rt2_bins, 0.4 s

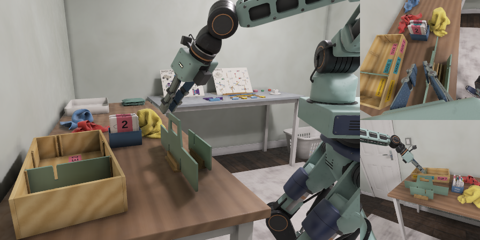R 550 192 199, 51 -40 -76, -62 -78 -1, 22. Base. Camera 424 890 328, 13 -96 -24, -99 -13 -2

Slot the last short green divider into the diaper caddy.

0 87 98 128 128 127 70 214 128 128 128
